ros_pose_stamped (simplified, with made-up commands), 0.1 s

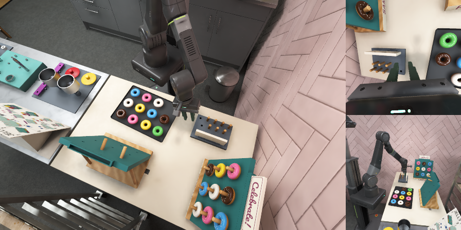R 303 417 157, 7 30 -95, 35 -90 -26, 26. Base. Camera 597 552 888, -32 -26 -91, -60 80 -1
pose: {position: {x: 0.3029, y: 0.4174, z: 0.1571}, orientation: {x: -0.973, y: -0.171, z: -0.060, w: 0.142}}
gripper: {position: 0.0258}
base: {forward: 0.0000, left: 0.0000, turn_left: 0.000}

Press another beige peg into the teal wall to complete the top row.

pose: {position: {x: 0.2598, y: 0.4456, z: 0.1442}, orientation: {x: -0.983, y: -0.160, z: -0.028, w: 0.087}}
base: {forward: 0.0001, left: 0.0000, turn_left: 0.000}
